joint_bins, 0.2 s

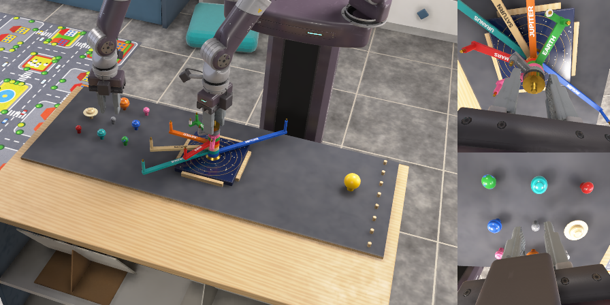R joints 36 55 25 73 0 27 -51, 422 -453 82, 0 1 -100, 25 -97 -1, 31. L joints -39 53 24 62 0 41 112, 447 -123 138, 0 0 -100, -96 29 0, 38. Torso joints 744. Base. Camera 1635 268 1156, -72 -21 -67, -32 95 5

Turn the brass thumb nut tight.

128 128 128 128 128 128 128 83 128 129 127 127 128 129 131 12 128 128 128 128
